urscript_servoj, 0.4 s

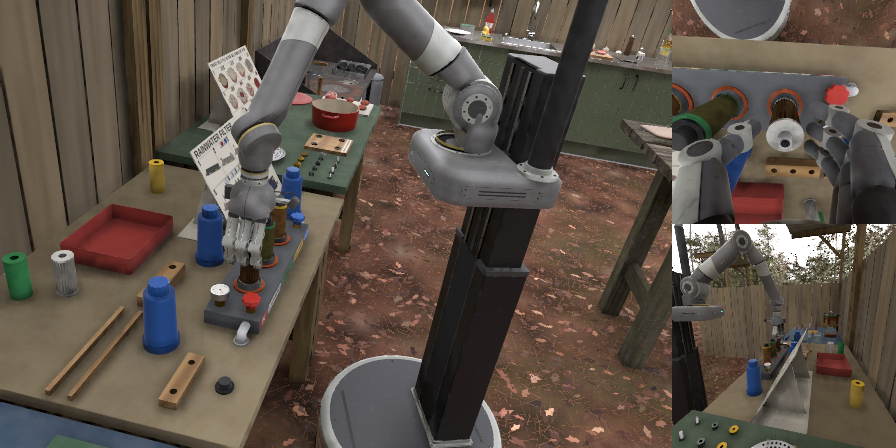R joints 10 46 25 111 -46 36 -39, 552 97 142, 0 0 -100, 34 94 0, 61, tips 0 -43 176, 30 41 178, 0 41 178, -30 41 178. Torso joints 932. Base. Camera 594 1159 813, -19 -86 -48, -98 15 12
servoj([0.1665, 0.8056, 0.4364, 1.9342, -0.7981, 0.6314, -0.6797])
rq_move(152)
set_thumb([0.000, -0.043, 0.176])
set_index([0.030, 0.041, 0.178])
set_middle([0.000, 0.041, 0.178])
set_ring([-0.030, 0.041, 0.178])
set_torso([0.932])
set_base([0.000, 0.000, 0.0000])

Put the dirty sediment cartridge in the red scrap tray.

servoj([0.1652, 0.8038, 0.4353, 1.9371, -0.7988, 0.6277, -0.6765])
rq_move(180)
set_thumb([0.000, -0.031, 0.176])
set_index([0.030, 0.029, 0.178])
set_middle([0.000, 0.029, 0.178])
set_ring([-0.030, 0.029, 0.178])
set_base([0.000, 0.000, 0.0005])
